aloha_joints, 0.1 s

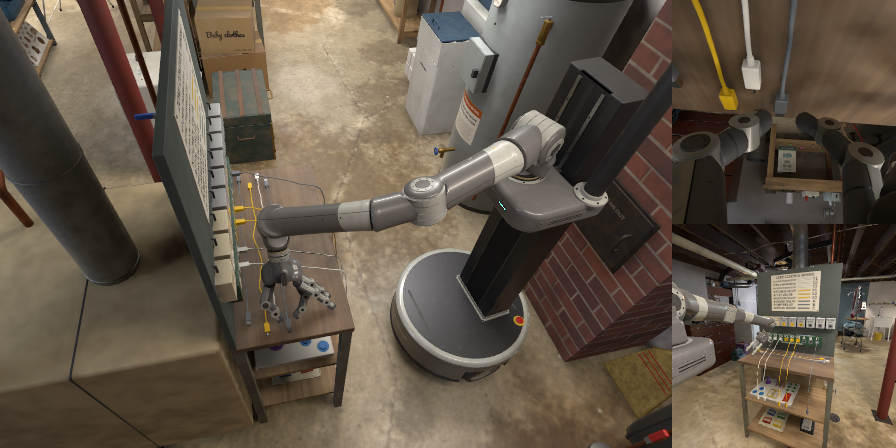R joints -20 94 -71 45 -38 -105 6, 808 114 824, 4 52 -85, -100 6 -1, 24, tips 0 -24 176, 30 124 157, 0 23 178, -30 124 157. Torso joints 814. Base. Camera 893 680 1919, -23 -59 -77, -95 32 3
[-0.340, 1.641, -1.247, 0.789, -0.661, -1.830, 0.112, 0.16, 0.000, -0.024, 0.176, 0.030, 0.124, 0.157, 0.000, 0.023, 0.178, -0.030, 0.124, 0.157, 0.814, 0.000, 0.000, 0.000]

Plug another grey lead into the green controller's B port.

[-0.326, 1.666, -1.241, 0.763, -0.656, -1.808, 0.089, 0.15, 0.000, -0.025, 0.176, 0.030, 0.125, 0.157, 0.000, 0.023, 0.178, -0.030, 0.124, 0.158, 0.814, 0.000, 0.000, 0.000]
